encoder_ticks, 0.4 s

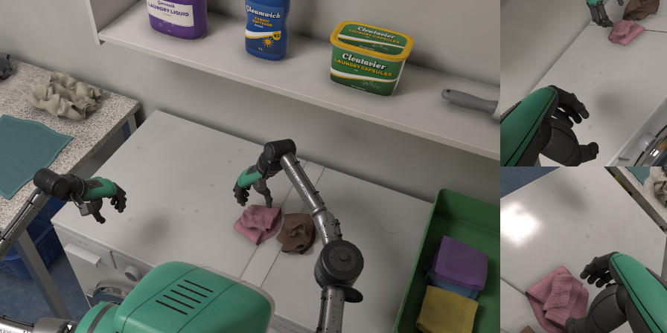R joints 111 5 -84 46 106 -83 -42, 623 27 955, -3 -23 -97, 12 96 -23, 62, tips 15 9 124, 21 86 126, 4 85 126, -12 86 121, -27 85 110. L joints 99 98 -62 115 107 -73 -11, 450 377 1006, 1 0 -100, -87 50 -1, 38, tips 15 -20 125, 21 -73 125, 4 -73 125, -13 -73 122, -27 -75 110. Torso joints 160. Base. Camera -271 -184 2066, 67 17 -72, 25 -97 0
3315,2111,1095,2571,3258,1106,1575,62,15,9,124,21,86,126,4,85,126,-12,86,121,-27,85,110,3169,3159,1338,3352,3268,1216,1928,38,15,-20,125,21,-73,125,4,-73,125,-13,-73,122,-27,-75,110,160,0,0,2048

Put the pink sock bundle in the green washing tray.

3286,2029,1078,2479,3229,1113,1545,62,15,8,124,21,86,126,4,86,126,-12,86,121,-27,89,109,3169,3158,1338,3351,3268,1216,1928,38,15,-20,124,21,-73,125,4,-74,126,-13,-73,122,-27,-76,110,160,0,0,2048
